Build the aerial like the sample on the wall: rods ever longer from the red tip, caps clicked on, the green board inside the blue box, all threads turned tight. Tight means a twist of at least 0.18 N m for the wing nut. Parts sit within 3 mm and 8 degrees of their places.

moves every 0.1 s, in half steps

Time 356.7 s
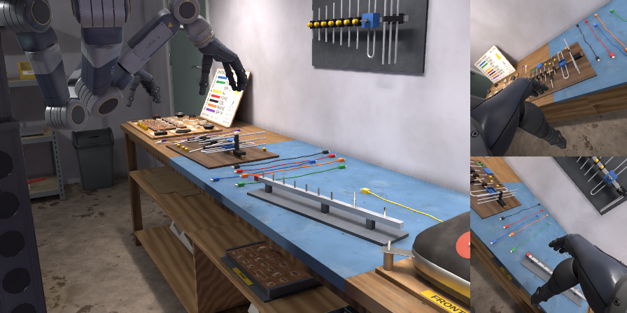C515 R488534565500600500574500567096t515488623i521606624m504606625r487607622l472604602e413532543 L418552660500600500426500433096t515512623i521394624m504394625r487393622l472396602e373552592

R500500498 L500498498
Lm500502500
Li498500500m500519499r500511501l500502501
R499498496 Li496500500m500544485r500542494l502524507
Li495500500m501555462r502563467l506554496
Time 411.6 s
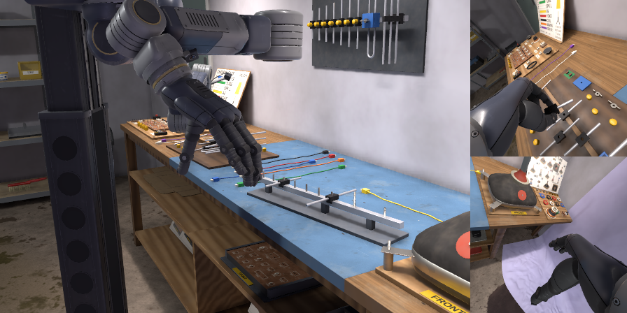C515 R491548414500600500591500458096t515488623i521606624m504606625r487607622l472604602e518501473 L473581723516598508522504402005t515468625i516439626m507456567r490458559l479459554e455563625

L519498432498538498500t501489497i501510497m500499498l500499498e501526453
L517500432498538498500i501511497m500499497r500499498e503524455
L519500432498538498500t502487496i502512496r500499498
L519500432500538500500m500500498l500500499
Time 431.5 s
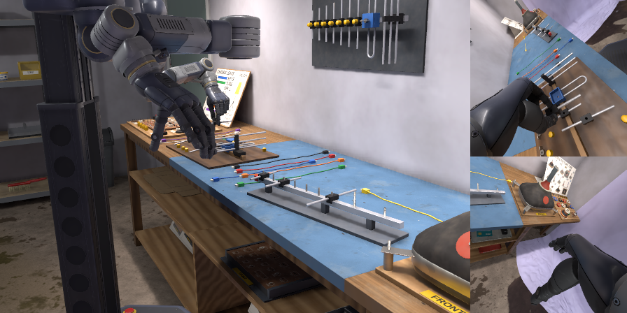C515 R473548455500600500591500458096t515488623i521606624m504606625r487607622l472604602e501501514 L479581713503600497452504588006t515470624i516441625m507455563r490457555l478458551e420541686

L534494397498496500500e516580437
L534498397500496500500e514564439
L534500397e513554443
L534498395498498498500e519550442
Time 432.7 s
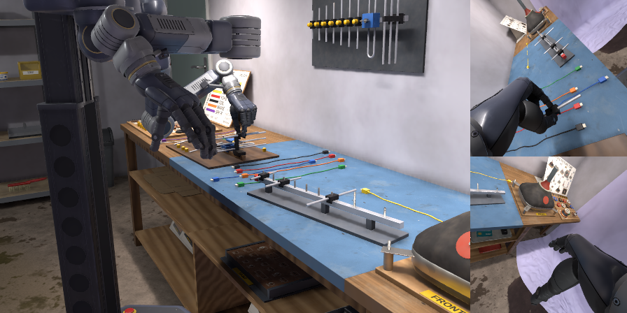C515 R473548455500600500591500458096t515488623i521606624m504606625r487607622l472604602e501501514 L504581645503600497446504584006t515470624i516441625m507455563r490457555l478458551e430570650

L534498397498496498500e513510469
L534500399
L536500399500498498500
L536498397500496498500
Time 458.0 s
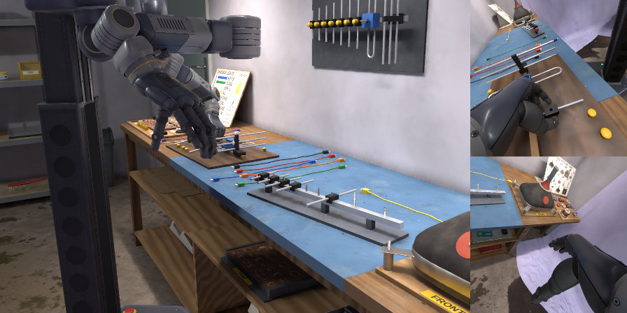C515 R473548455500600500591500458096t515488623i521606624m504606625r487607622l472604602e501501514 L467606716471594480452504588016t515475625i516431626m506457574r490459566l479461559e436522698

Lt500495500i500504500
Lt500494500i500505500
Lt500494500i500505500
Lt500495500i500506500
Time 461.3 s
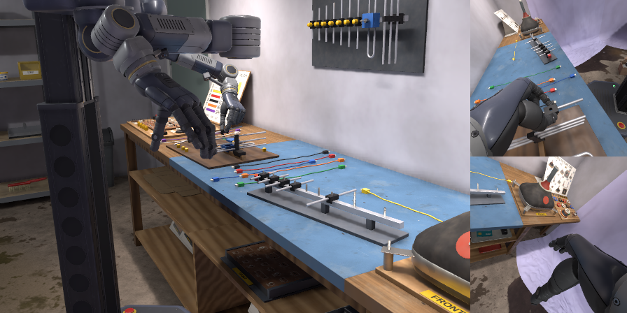C515 R473548455500600500591500458096t515488623i521606624m504606625r487607622l472604602e501501514 L489581668469592477448503585004t515467625i516439625m506455563r490458557l478459551e424504700

L543498400498498500500e545506505
L543498400498496500500
L542500398498496500500
L542500398498496500500e563508500
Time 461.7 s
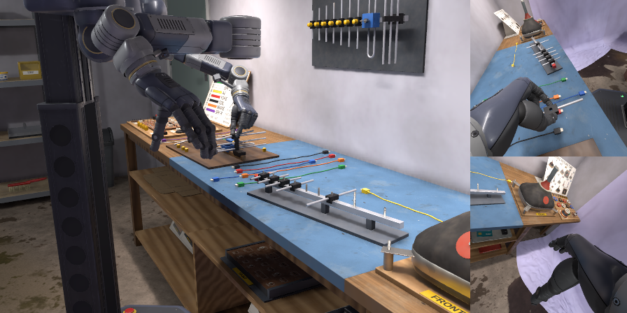C515 R473548455500600500591500458096t515488623i521606624m504606625r487607622l472604602e501501514 L499581646468592476446504584004t515467625i516439625m506455563r490458557l478459551e435506701

L543498400498496500500
L543498400498496502500
L543498400e587506484
L543498400500496500500e590502478
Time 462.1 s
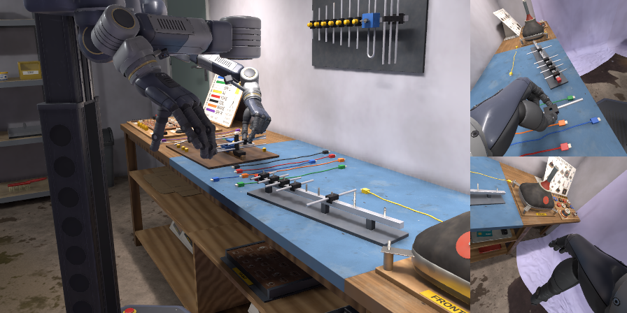C515 R473548455500600500591500458096t515488623i521606624m504606625r487607622l472604602e501501514 L508581624467591474444503583004t515467625i516439625m506455563r490458557l478459551e453508699

L543500400500496500500e591502471
L543500400498496500500e591506463
L545500402498496500500e592502455
L543498400498496500500e591498447
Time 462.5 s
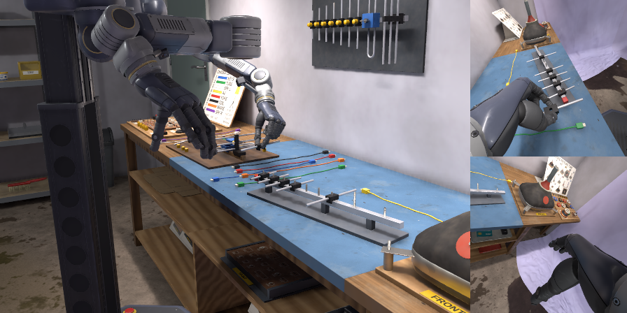C515 R473548455500600500591500458096t515488623i521606624m504606625r487607622l472604602e501501514 L518581602466590473442503582004t515467625i516439625m506455563r490458557l478459551e473508691

L543498400498496500500
L545498402
L545498402498496500500e577504425
L543500400e572498420
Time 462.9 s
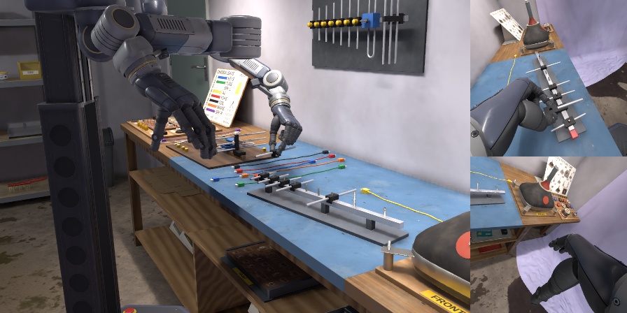C515 R473548455500600500591500458096t515488623i521606624m504606625r487607622l472604602e501501514 L528581580466589471441503580004t515467625i516439625m506455563r490458557l478459551e491508677

L543498400500496500500
L543498402498496500500
L543500404498496500500
L540510408498496500500e538518409
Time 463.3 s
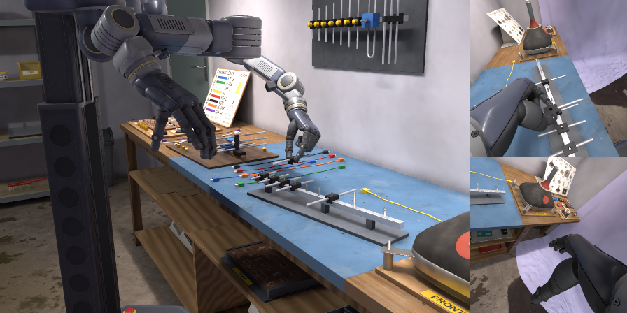C515 R473548455500600500591500458096t515488623i521606624m504606625r487607622l472604602e501501513 L538581558465589470439503579004t515467625i516439625m506455563r490458557l478459551e503510658

L535520417e528522412
L522536448
L511546478500498498500
L502534498
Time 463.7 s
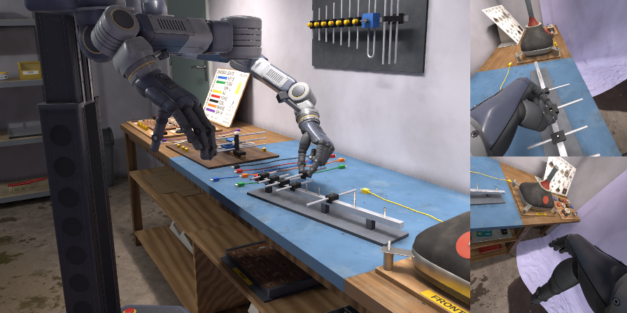C515 R473548454500600500591500458096t515488623i521606624m504606625r487607622l472604602e501501513 L543589545465589469438503578004t515467625i516439625m506455563r490458557l478459551e507517644

hold
hold
L498498502
hold
hold
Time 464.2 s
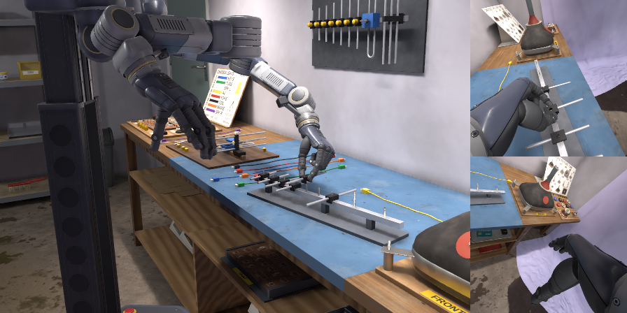C515 R473548455500600500591500458096t515488623i521606624m504606625r487607622l472604602e501501513 L543590546466589469437504578004t515467625i516439625m506455563r490458557l478459551e507518644

hold
L498498502
hold
L498498502
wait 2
L498506502500502500500
L498512502500506502500
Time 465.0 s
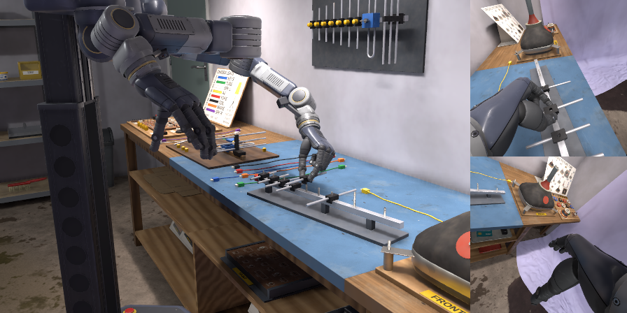C515 R473548455500600500591500458096t515488623i521606624m504606625r487607622l472604602e501501513 L544591546465589469438503579004t515467625i516439625m506455563r490458557l478459551e506519644

L498512500
L498508500502502500500
L498508500
L498508502
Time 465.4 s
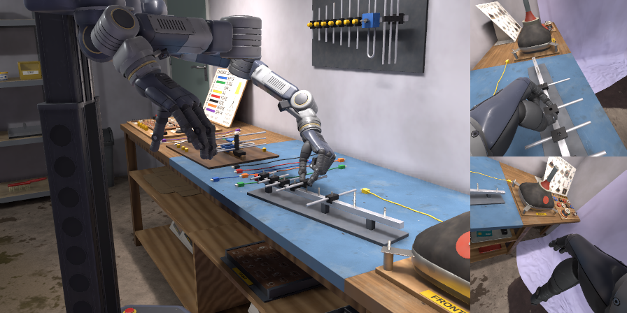C515 R473548455500600500591500458096t515488623i521606624m504606625r487607622l472604602e501501513 L544594546464589471440502580004t515467625i516439625m506455563r490458557l478459551e506521642

L498512502
L498514502
L498516500
L498518500
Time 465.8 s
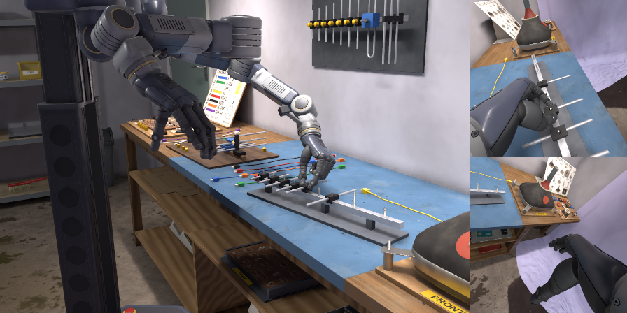C515 R473548455500600500591500458096t515488623i521606624m504606625r487607622l472604602e501501513 L544597546464589471440502580004t515467625i516439625m506455563r490458557l478459551e505523641

hold
hold
L496502503
hold
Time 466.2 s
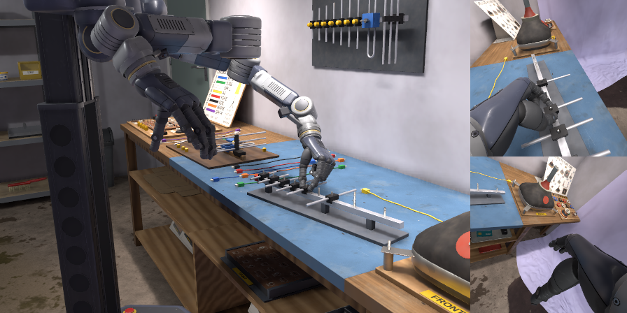C515 R473548455500600500591500458096t515488623i521606624m504606625r487607622l472604602e501501513 L544598546465589471440502580004t516467625i516439625m506455563r490458557l478459551e505524641

Lt500491497i501509498r500499499
Lt500497499i500503499
Lt500501500i500499500r500501500
Lt500503500i500499499r500501500
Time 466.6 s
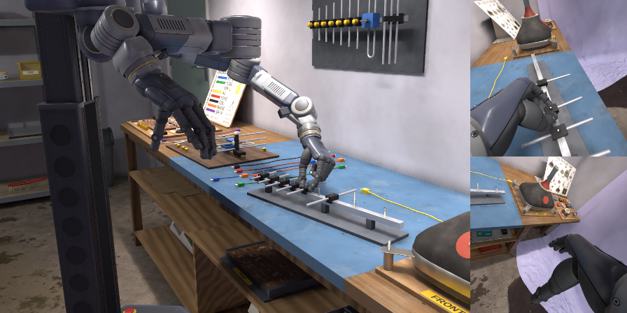C515 R473548455500600500591500458096t515488623i521606624m504606625r487607622l472604602e501501513 L544598546465589471440502580006t517467624i515437626m506455563r490458556l478459551e505525641

Lt499504500i500498499
Lt499505500i500497500
Lt499509500i500493500m500500502r500501502l500500503
Lt498510500i499496500m500501507r500501506l500501503
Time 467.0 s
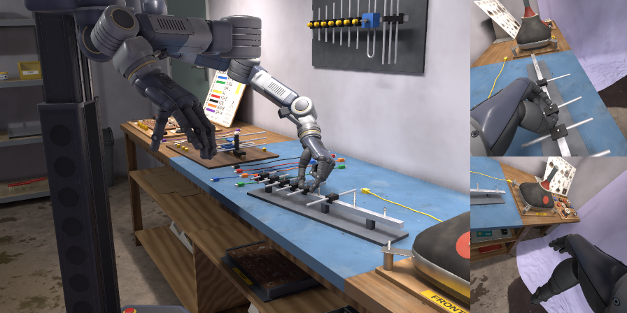C515 R473548455500600500591500458096t515488623i521606624m504606625r487607622l472604602e501501513 L544598546465589471440502580013t517472624i515432625m506456564r490459558l478459553e505525641

Lt498509500i500498500m500501509r500501505l500502506
Lt498507500m500501507
Lt497505501m500500504r500500502l501501504
L498500500m500500502r500500502e496512499
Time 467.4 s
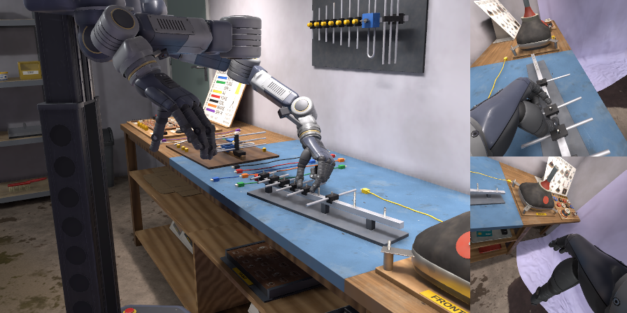C515 R473548455500600500591500458096t515488623i521606624m504606625r487607622l472604602e501501513 L544598546465589471440502580018t516477624i516431625m507457573r490460563l479461558e505525641

Lr500500502e488532500
Lm500500501r500500502l500500501e480542503
Lt498502501r500500502e480542501
Lt498501501r500500502e479542497
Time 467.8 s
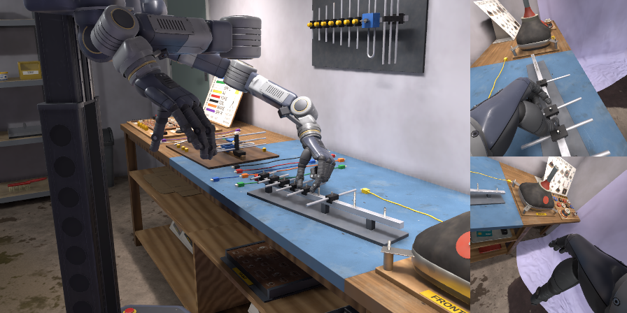C515 R473548455500600500591500458096t515488623i521606624m504606625r487607622l472604602e501501513 L544598546464589471440502580018t515477625i516431625m507457574r490460565l479461559e502531641

Le477544496
Lt498500500e474544492
Le474544488
Le473542486
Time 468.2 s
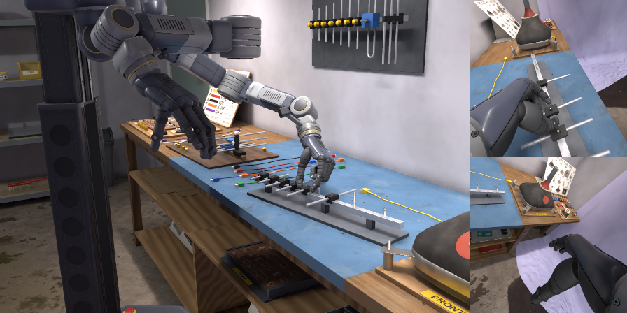C515 R473548455500600500591500458096t515488623i521606624m504606625r487607622l472604602e501501513 L544598546464589471440502580018t515477625i516431625m507457574r490460566l479461559e497540640

Lt497500500e475540484
Le474538480
Lt497500500e474536476
Lt497499500e474534474
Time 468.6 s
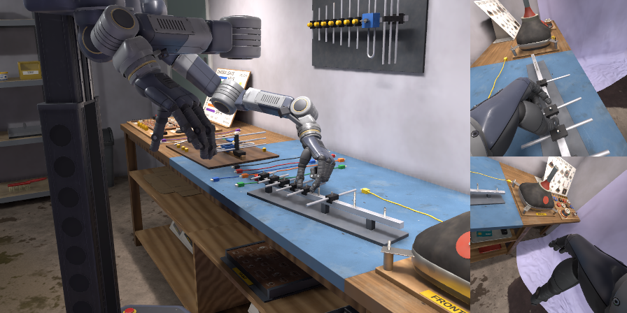C515 R473548455500600500591500458096t515488623i521606624m504606625r487607622l472604602e501501514 L544598546464589471440502580017t515477625i516431625m507457574r490460566l479461559e492548636

Le473532472
Le475528470
Lt497499499e477524469
Lt498498499e477522469
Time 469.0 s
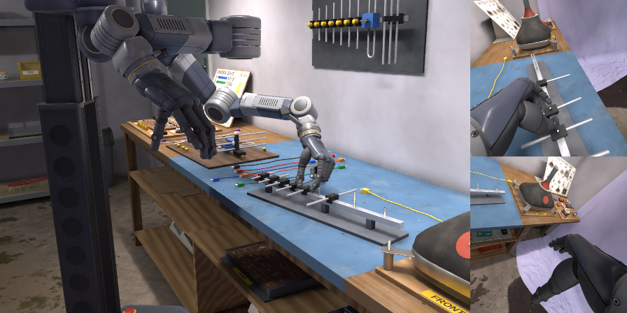C515 R473548455500600500591500458096t515488623i521606624m504606625r487607622l472604602e501501514 L544598546464589471440502580017t515476625i516431625m507457574r490460566l479461559e487554630

L498488502e484516476
L498462502
L494438513500496498500t500499500
L485426533500488498500t501500500
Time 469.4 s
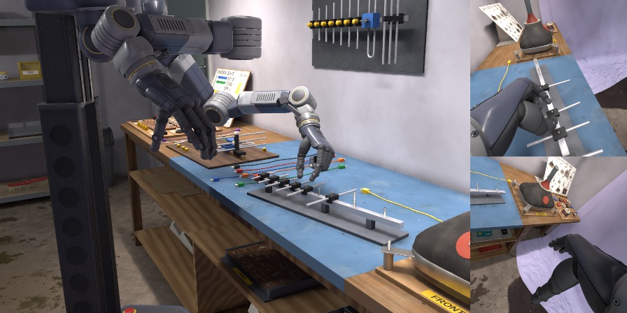C515 R474548454500600500591501458096t515488623i521606624m504606625r487607622l472604602e501501514 L543589548466589470438503578015t513475624i516431625m507457574r490460566l479461559e484556629

L470440555500478498500t502501500
L462462577502470498500
L455482588502464500500
L456494592504464499500
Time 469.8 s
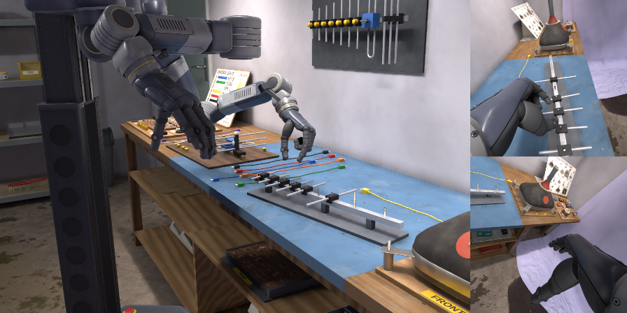C515 R473548455500600500591500458096t515488623i521606624m504606625r487607622l472604602e501501513 L535581564475590464421503561016t515476624i516431625m507457574r490460566l479461559e470565637

L456500592504464497500
L454502590504464497500
L454500590504464499500
L456500590504464501500
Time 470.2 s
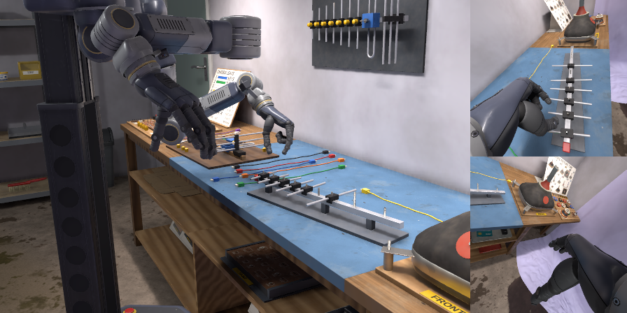C515 R473548455500600500591500458096t515488623i521606624m504606625r487607622l472604602e501501514 L526581584488591460407504537016t515476624i516431625m507457574r490460566l479461559e446573634

L456502590506464501500
L456502590506464499500
L454502590504464499500
L454502592504464501500
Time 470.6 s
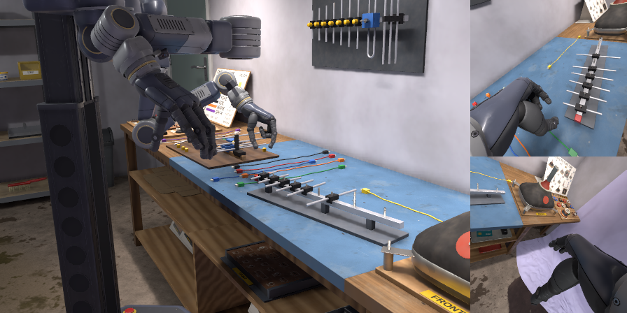C515 R473548455500600500591500458096t515488623i521606624m504606625r487607622l472604602e501501514 L517581603499592461401504510016t515476624i516431625m507457574r490460566l479461559e426573623

L456502592506464501500
L456502590506464501500
L456502590506464501500e462478441
L456502590504464501500
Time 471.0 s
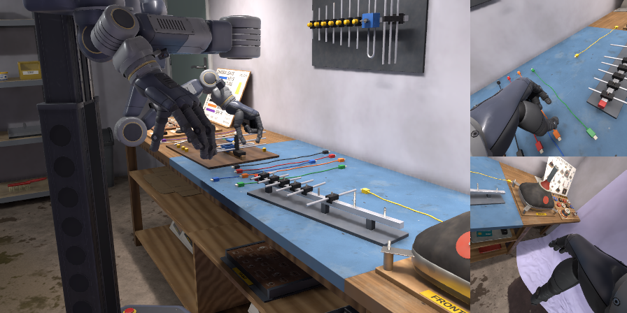C515 R473548455500600500591500458096t515488623i521606624m504606625r487607622l472604602e501501514 L508581623509593466402503482016t515476624i516431625m507457574r490460566l479461559e415569610

L456500590504464501500
L456500590504464501500
L457500588504464501500
L457500588504462501500
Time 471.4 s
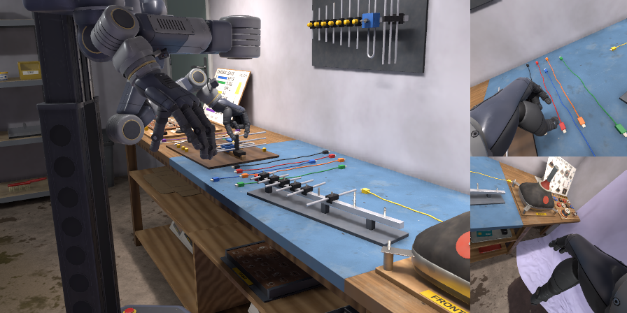C515 R473548455500600500591500458096t515488623i521606624m504606625r487607622l472604602e501501514 L499581642517594472410503456016t515476624i516431625m507457574r490460566l479461559e413565601

L457500588505462503500
L458500590505464503500
L458500590505464503500
L457500588505464503500
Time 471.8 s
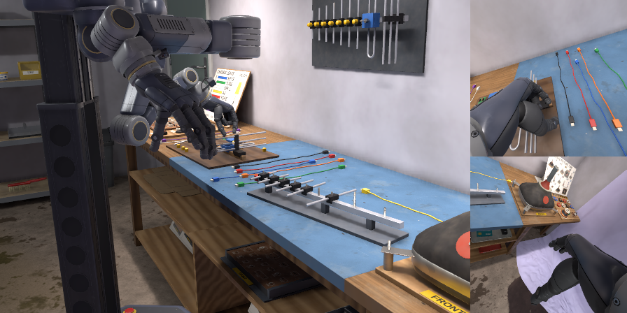C515 R473548455500600500591500458096t515488623i521606624m504606625r487607622l472604602e501501514 L490581662522596480426503433016t515476624i516431625m507457574r490460566l479461559e417566599

L457500588505464503500e536512508
L457500588502462502500e537516518
L457500588503462504500e533516529
L457500588503464504500
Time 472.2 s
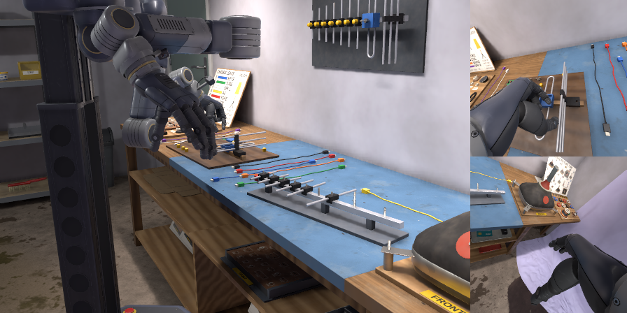C515 R473548455500600500591500458096t515488623i521606624m504606625r487607622l472604602e501501514 L482581681524596489447503415016t515476624i516431625m507457574r490460566l479461559e425569603

L458500590503464504500
L458500590503462504500
L457500588503462504500
L457500588503464504500
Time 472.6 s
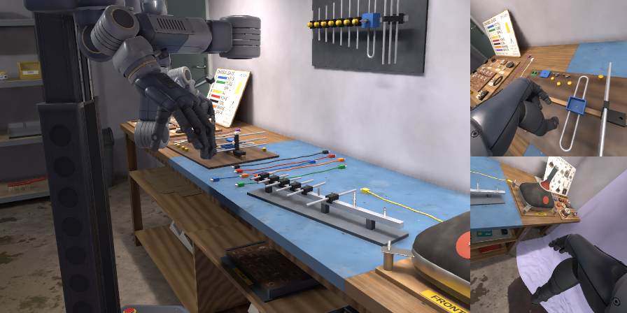C515 R473548455500600500591500458096t515488623i521606624m504606625r487607622l472604602e501501514 L472582701524597497472503404016t515476624i516431625m507457574r490460566l479461559e431572613

L459498588503464506500
L459498588501462506500
L459500588501462504500
L459500588503462504500
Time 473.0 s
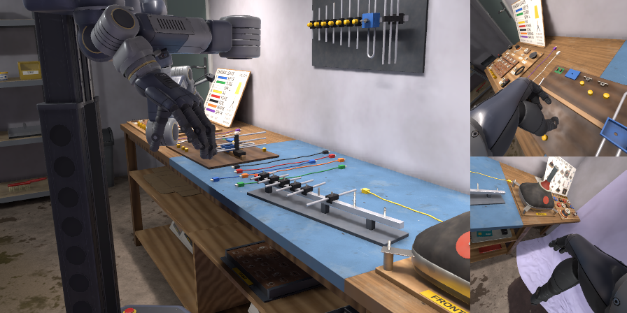C515 R473548455500600500591500458096t515488623i521606624m504606625r487607622l472604602e501501514 L464582720521598503500503400016t515476624i516431625m507457574r490460566l479461559e437574627

L459498588503464506500
L459498588501464506500
L459500588501462504500
L459502588501462504500
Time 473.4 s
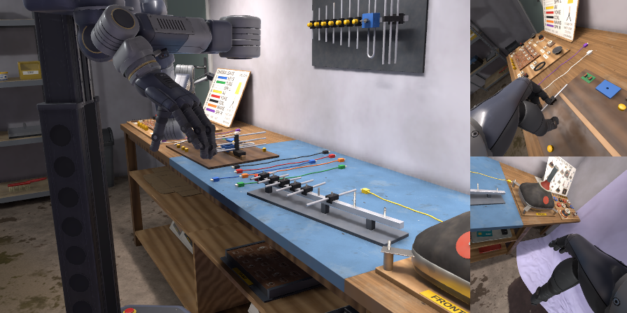C515 R473548455500600500591500458096t515488623i521606624m504606625r487607622l472604602e501501514 L455582740516598508528504404016t515476624i516431625m507457574r490460566l479461559e443572641

L461512585499466504500
L464528577499468504500e511482555
L473546559501474504500
L482560537502484502500
